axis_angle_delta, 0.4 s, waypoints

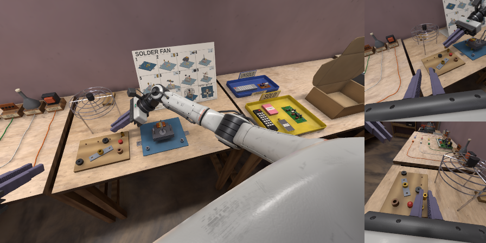R 642 7 70, 25 79 -56, 95 -30 0, 12. L 523 246 146, 69 -44 -57, -54 -84 0, 24. Base. Head -30 48. Camera 138 -39 565, 58 -34 -74, -50 -87 0

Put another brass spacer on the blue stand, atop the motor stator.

right position: -3.9 -5.4 6.5; rotation: 0.20 0.40 0.89 0.9; gripper: 0.9
left position: 0.0 0.0 0.0
base: 0.0 0.0 0.0
